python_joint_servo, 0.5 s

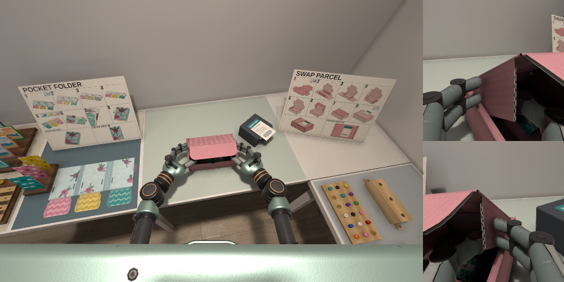R joints -15 -4 93 90 -29 -2, 523 -104 896, 86 48 -15, 47 -88 -12, 0, tips 0 -8 146, 12 6 146, -12 8 146. L joints -17 -6 94 89 -28 -4, 514 96 895, 88 -46 -16, -44 -89 11, 30, tips 0 23 146, 12 -23 147, -12 -23 146. Torso joints 796. Base. Head 0 56. Camera 122 0 1545, 56 0 -83, 0 -100 0
right.servo_j([-0.255, -0.062, 1.615, 1.570, -0.508, -0.039])
right.gripper.move(0.000)
right.move_thumb(0.000, -0.008, 0.146)
right.move_index(0.012, 0.006, 0.146)
right.move_middle(-0.012, 0.008, 0.146)
left.servo_j([-0.290, -0.107, 1.637, 1.559, -0.484, -0.075])
left.gripper.move(0.030)
left.move_thumb(0.000, 0.023, 0.146)
left.move_index(0.012, -0.023, 0.147)
left.move_middle(-0.012, -0.023, 0.146)
torso.move(0.796)
base.move(0.000, 0.000, 0.000)
head.move(0.001, 0.979)

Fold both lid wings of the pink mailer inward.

right.servo_j([-0.253, -0.061, 1.611, 1.571, -0.510, -0.039])
right.move_thumb(0.000, 0.008, 0.138)
right.move_index(0.012, -0.005, 0.142)
right.move_middle(-0.012, -0.003, 0.142)
left.servo_j([-0.420, -0.074, 1.734, 1.655, -0.493, -0.145])
left.gripper.move(0.038)
left.move_thumb(0.000, 0.032, 0.146)
left.move_index(0.012, -0.030, 0.147)
left.move_middle(-0.012, -0.031, 0.146)
base.move(0.000, 0.000, -0.001)
